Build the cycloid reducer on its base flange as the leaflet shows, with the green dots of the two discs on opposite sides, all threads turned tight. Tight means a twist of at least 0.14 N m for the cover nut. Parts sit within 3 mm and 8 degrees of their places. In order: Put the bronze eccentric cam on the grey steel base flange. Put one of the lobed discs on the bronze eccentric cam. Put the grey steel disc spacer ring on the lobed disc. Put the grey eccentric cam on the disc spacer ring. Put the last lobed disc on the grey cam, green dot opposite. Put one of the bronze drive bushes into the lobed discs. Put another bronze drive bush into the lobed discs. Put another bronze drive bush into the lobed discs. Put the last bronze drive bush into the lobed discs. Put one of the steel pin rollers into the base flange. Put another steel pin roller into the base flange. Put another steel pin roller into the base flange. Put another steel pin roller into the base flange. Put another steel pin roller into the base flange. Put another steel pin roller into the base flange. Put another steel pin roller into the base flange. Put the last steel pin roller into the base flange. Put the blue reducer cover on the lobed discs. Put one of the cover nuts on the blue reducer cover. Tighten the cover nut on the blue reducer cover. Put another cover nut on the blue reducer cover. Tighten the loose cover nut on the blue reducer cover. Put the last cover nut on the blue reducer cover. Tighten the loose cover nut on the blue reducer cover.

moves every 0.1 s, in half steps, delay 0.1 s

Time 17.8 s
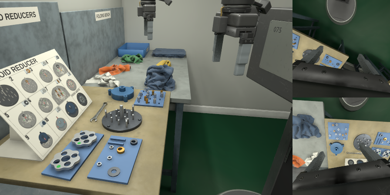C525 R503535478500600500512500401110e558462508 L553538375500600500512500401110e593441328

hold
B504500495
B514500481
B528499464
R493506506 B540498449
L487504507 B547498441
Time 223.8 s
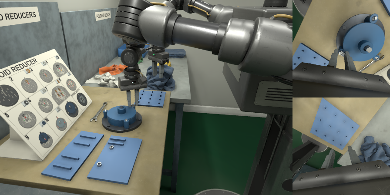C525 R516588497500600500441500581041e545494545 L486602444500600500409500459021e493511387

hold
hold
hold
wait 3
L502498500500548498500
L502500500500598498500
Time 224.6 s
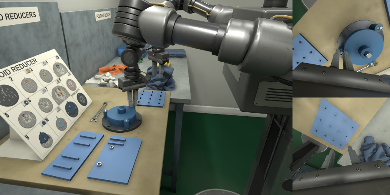C525 R516588497500600500441500581041e545494545 L486602444499600500415499448012e493511387

L502500500500622500500e510468508
L502500502500622500500
L502500502500622500500
L502500502500624500500e515466513
L502500500500626500500e513472512
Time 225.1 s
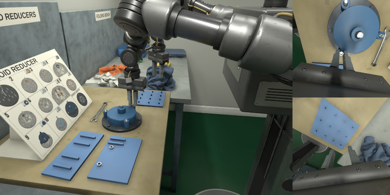C525 R516588497500600500441500581041e545494545 L486602444500600500409500540012e495505389

L502500500500626500500e507484507
L502500500500624500500e503496504
L502500500500624500500e500500500
L502500500500626500500e500502502
L502500500500626500500e500500500
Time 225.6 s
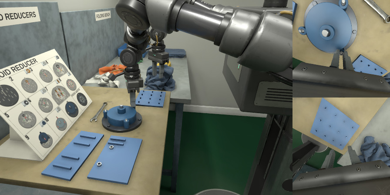C525 R516588497500600500441500581041e545494545 L486602444500600500494500600012e497501391

L502500500500624500500e498506500
L502500500500624500500e500500502
L502500500500624500500e500500502
L502500500500624500500e498506500
L502500500500622500500e498506498
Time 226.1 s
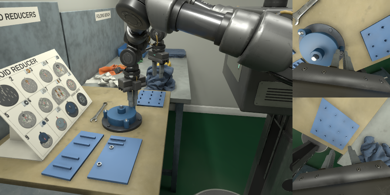C525 R516588497500600500441500581041e545494545 L486602444500600500586500550012e497500391

L502500500500622500500e502496502
L502500500500626500500e500500502
L502500500500626500500e497504496
L502500500500624500500e500500500
L502500500500624500500e500500498
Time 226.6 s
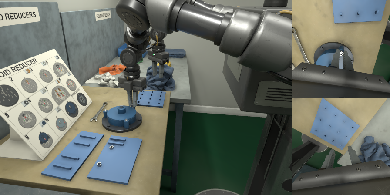C525 R516588497500600500441500581041e545494545 L486602444500600500585500447012e497501391

L502500500500624500500
L502500500500616500500
L502500500500576500500
L502500500500530500500
L502500500500506500500
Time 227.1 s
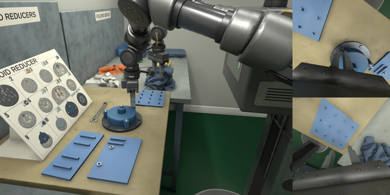C525 R516588497500600500441500581041e545494545 L486602444500600500505500400012e498498392

hold
hold
L502500500500500500510
L502500500500500500509
hold
hold
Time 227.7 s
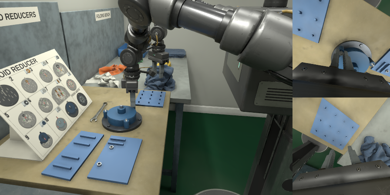C525 R516588497500600500441500581041e545494545 L486603444500600500502500400020e499498392

hold
hold
L498498500500474500500
L500496500500426500500
L500496500500390500500
L500498500500378500500
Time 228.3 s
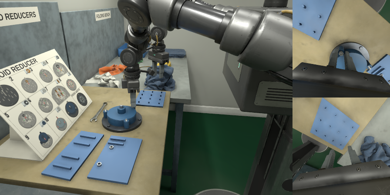C525 R516588497500600500441500581041e545494545 L486602444500600500524500403021e498499391

L500500498500378500500
L500500500500378500500
L500498500500376500500
L500500500500376500500
L500500500500374500500
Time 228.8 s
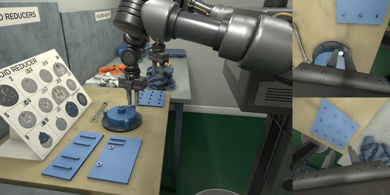C525 R516588497500600500441500581041e545494545 L486602444500600500597500475021e494507388

L500500500500376500500e498512500
L500500500500376500500
L500500500498376500500e500502502
L500500498498376500500e503492504
L500500500500376500500e503492504
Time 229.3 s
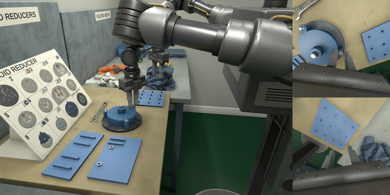C525 R516588497500600500441500581041e545494545 L486602444500600500566500575021e493512387

L502500500500376500500e500498498
L502498500500376500500e500500500
L500498498500374500500e500500502
L500500500500376500500e500500500
L500500500500378500500e500502502
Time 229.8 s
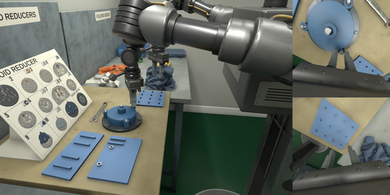C525 R516588497500600500441500581041e545494545 L486602444500600500464500593021e493511387

L500500500500376500500e500500500
L500500500500374500500e500502502
L500500500500376500500e500500500
L500502500500378500500e500500502
L500500498500378500500e500500502
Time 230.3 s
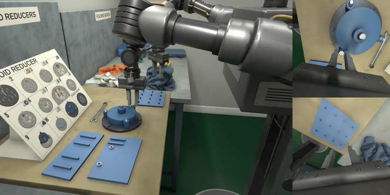C525 R516588497500600500441500581041e545494545 L486602444500600500401500511021e493511387

L500500498500400500479
L500500500500446500500e500502500
hold
hold
hold
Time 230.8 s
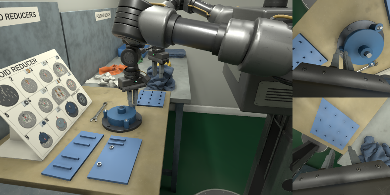C525 R516588497500600500441500581041e545494545 L486602444500600500415500447013e493511387

hold
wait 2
L502500500500546500500
L502500500500592500500
L502500500500614500500
L502500500500614500500e513466512
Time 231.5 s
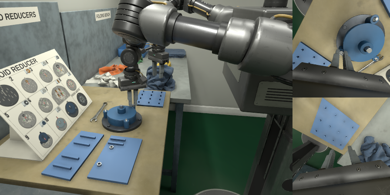C525 R516588497500600500441500581041e545494545 L486602444500600500403500476012e493509388

L502500500500616500500
L502500500500616500500
L502500500500616500500
L502500500500616500500e508484509
L502500500500616500500e503494504
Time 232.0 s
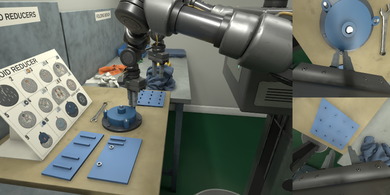C525 R516588497500600500441500581041e545494545 L486602444500600500428500570012e496502390

L502500500500616500500e503496504
L502500500500616500500e500502502
L502500500500614500500
L502500500500616500500e500500500
L502500500500616500500e498506498
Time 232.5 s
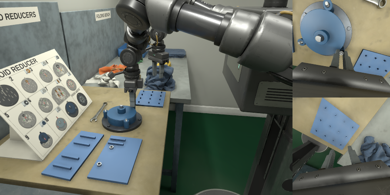C525 R516588497500600500441500581041e545494545 L486602444500600500522500598012e497500391

L502500500500616500500e498504498
L502500500500616500500e500500500
L502500500500616500500e498504498
L502500500500616500500e500500500
L502500500500616500500e500500500
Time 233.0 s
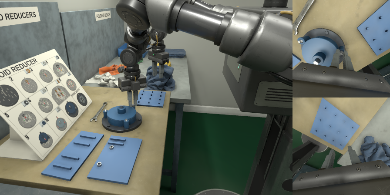C525 R516588497500600500441500581041e545494545 L486602444500600500595500533012e497501391

L502500500500614500500e500500500
L502500500500614500500e500500502
L502500500500610498500e498506500
L502500500500582498500
L502500500500550500500
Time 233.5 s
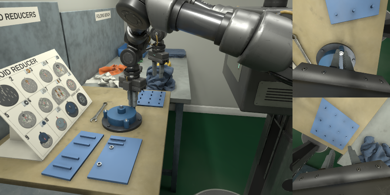C525 R516588497500600500441500581041e545494545 L486602444500600500578500438012e497500391

L502500500500530500500
L502500500500526500500e498504498
L502500500500526500500e495510497
L502500500500524500500
L502500500500524500500
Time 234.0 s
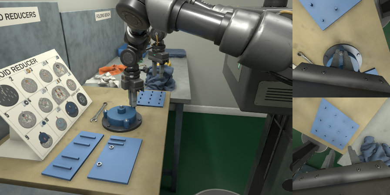C525 R516588497500600500441500581041e545494545 L486602444500600500553500415012e497501391

L502500500500526500500
L502500500500526498500
L502500500500526498500
L500500500500496500500
hold
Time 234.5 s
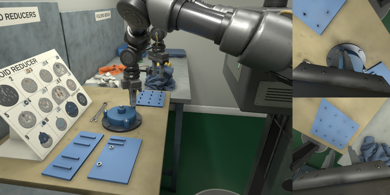C525 R516588497500600500441500581041e545494545 L486602444500600500533500406012e497500391

hold
hold
hold
L500500500500498500510
L500498500
L500488500
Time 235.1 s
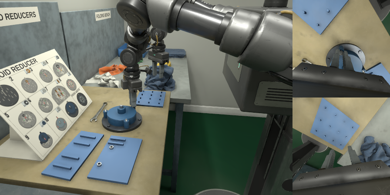C525 R516588497500600500441500581041e545494545 L486602444500600500538500408012e497500391

L500476500
L500462500
L498454492500498500504
L490460459500484500500
L480474420500466500500
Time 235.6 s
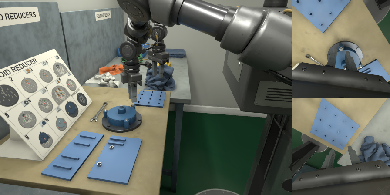C525 R516588497500600500441500581041e545494545 L486594443500600500540500408026e498495390

L471490390500448500500
L466500376500436500500
L465506370500424500500
L468510372500420500500
L468514372500416500500
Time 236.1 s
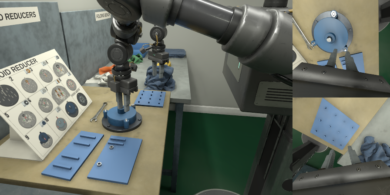C525 R516588497500600500441500581041e545494545 L478593414499600500581501441026e491493364

L468518374500416498500e493516387
L466522374500418498500
L466524374500420500500
L469532378498426500500
L472538383498434500500
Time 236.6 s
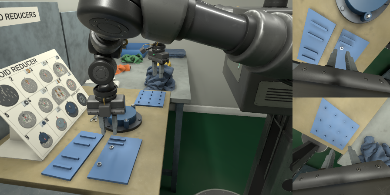C525 R516588497500600500441500581041e545494545 L469598382500600500600500510026e489498335

L477540407500450500500
L482538432500466500500
L488524464498482500500
hold
hold
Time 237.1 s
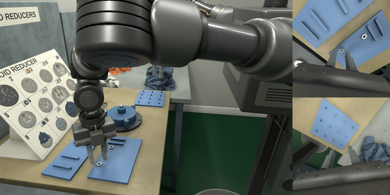C525 R516588496500600500441500581041e545494545 L465607364500600500591500542026e491506318

hold
hold
L500508500
L500514502502502500500
L500518502
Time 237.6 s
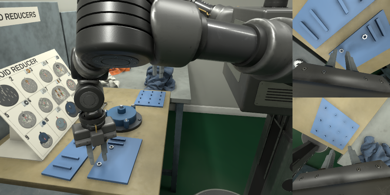C525 R516588497500600500441500581041e545494545 L465608364500600499591500542026e491507318

L500518502
L502516500
L502510500
L500504500
hold
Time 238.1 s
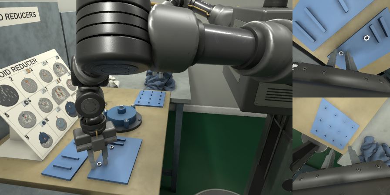C525 R516588497500600500441500581041e545494545 L465611364500600500591500541026e490509319

hold
L500500500500500500474
hold
hold
hold
hold
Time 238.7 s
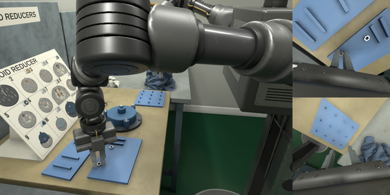C525 R516588497500600500441500581041e545494545 L465611364500600500591500541012e490510319

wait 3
L502490500
L502480502500496502500e503480504
L504468509500476502500e503476505
L506464519500452500500
L510464531500428500500
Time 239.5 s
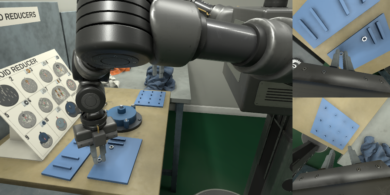C525 R516588497500600500441500581041e545494545 L465607365499600500586500551012e491507319

L512468540500412500500
L515476544500404498500
L515480544500404498500
L515484542500404500500e492500528
L512486540500402500500e492500530
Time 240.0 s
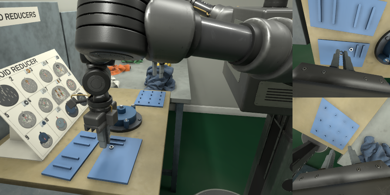C525 R516588497500600500441500581041e545494545 L468600376500600500525500597012e489506323

L514488540500402500500e492502530
L514490538500402500500e495490534
L514492538500402500500e495488536
L512492538500402500500e495496534
L512492538500402500500e494500532
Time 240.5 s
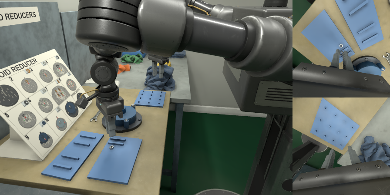C525 R516588497500600500441500581041e545494545 L472597386500600500443500582012e488504331

L512492540500402500500e497490535
L514494540500402500500e497494533
L514496540500402500500e496498531
L514496540500402500500e497494537
L513496542500402500500e498496539
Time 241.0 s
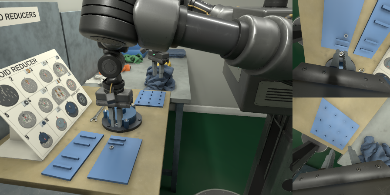C525 R516588497500600500441500581041e545494545 L475596396500600500401500510012e487504340

L513498544502404500500e497502537
L516498546502402500500e500494541
L518500549500404500500e501494543
L519502551500406500500e499508547
L516508548500420500500e496522542
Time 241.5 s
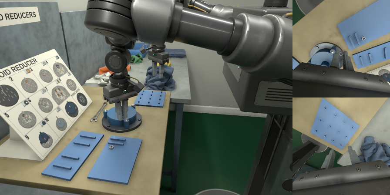C525 R516588497500600500441500581041e545494545 L479596407500600500427500432012e486502350

L512510536500438500500e497522533
L506508521502464500500e500510518
Le501502506
L502500500500498500500
hold
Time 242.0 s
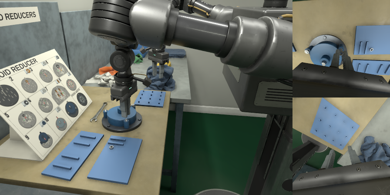C525 R516588497500600500441500581041e545494545 L481597414500600501457501410012e486506357

hold
L500508500
L500516498
L500518498
L500514500
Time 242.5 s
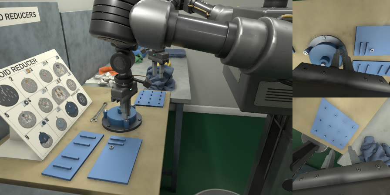C525 R516588497500600500441500581041e545494545 L481599414500600500457500410012e486507358

L500510500
L500508500
hold
hold
L500502500500546500500
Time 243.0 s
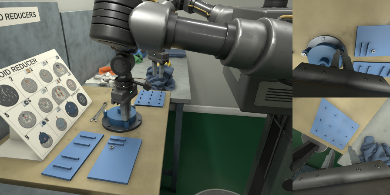C525 R516588497500600500441500581041e545494545 L481601414500600500457500410012e486508358

L500502500500592500500
L500502500500616500500e504480509
L500502500500618500500
L500502500500618500500
L500502500500618500500e509472513
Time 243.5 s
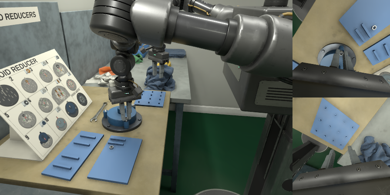C525 R516588497500600500441500581041e545494545 L481601414500600500405500470012e486505359

L502502500500618500500
L502502500500618500500
L502500500500618500500
L502500500500618500500e509476514
L502500500500618500500
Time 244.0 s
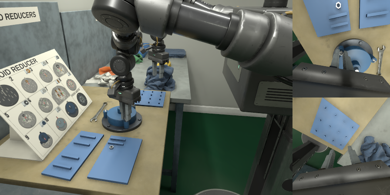C525 R516588497500600500441500581041e545494545 L481601414500600500425500567012e488499362

L502500500500616500500
L502500500500618500500
L502500500500618500500e503492505
L502500500500618500500e500500498
L502500500500618500500e497504496
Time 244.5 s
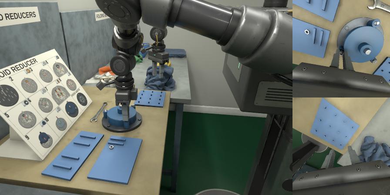C525 R516588497500600500441500581041e545494545 L481601414500600500518500598012e490494365

L502500500500618500500
L502500500500618500500e500502498
L502500500500618500500
L502500500500616500500e497506496
L502500500500620500500
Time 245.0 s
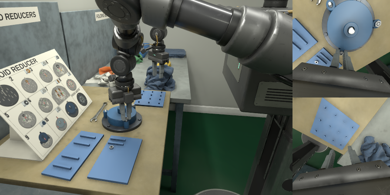C525 R516588497500600500441500581041e545494545 L481601414499600500594500535012e490495364

L502500498500620500500e497506496
L500498498500618500500
L500498500500616500500e500502498
L500496500500618500500e500500500
L500496500500618500500
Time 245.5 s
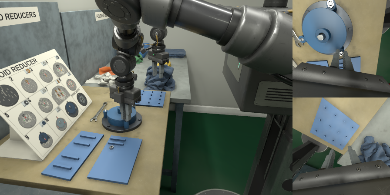C525 R516588497500600500441500581041e545494545 L481601414500600500577501437012e490495364

L500496500500616500500
L500496500500610500500
L500496500500574500500
hold
hold
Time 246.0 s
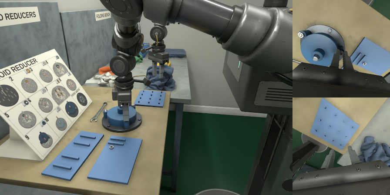C525 R516588497500600500441500581041e545494545 L481601414500600500505500400012e491492366

hold
L500500500500500500500 B500500500
hold
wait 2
L500500500500500500510
L500500500500500500509
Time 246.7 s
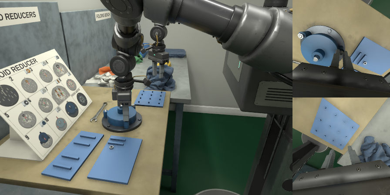C525 R516588497500600500441500581041e545494545 L481601414500600500505500400012e491492366

hold
hold
L502500500500482500500
L502498498500438500500
L500498498500398500500
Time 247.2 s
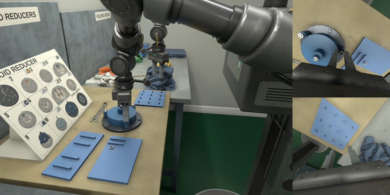C525 R516588497500600500441500581041e545494545 L481601414500600500509500400021e491492366

L500498500500378500500
L500500500500374500500
L500500500500376500500
L500502500500376500500e492522491
L500500500500376500500
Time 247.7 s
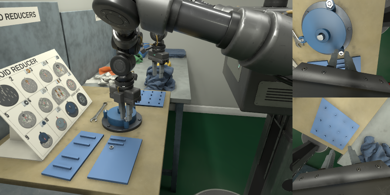C525 R516588497500600500441500581041e545494545 L481601414500600500588500453021e488498362

L502500500500376500500
L500500500500376500500
L500502500500376500500
L500502500500376500500e495522495
L500502500500378500500
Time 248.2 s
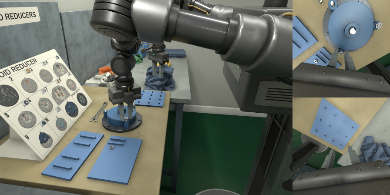C525 R516588497500600500441500581041e545494545 L481601414500600500582500557021e486505359

L500500500500376500500
L502500498500376500500e498510498
L500500498500374500500e500500502
L500500500500374500500
L502500500500376498500e501500504
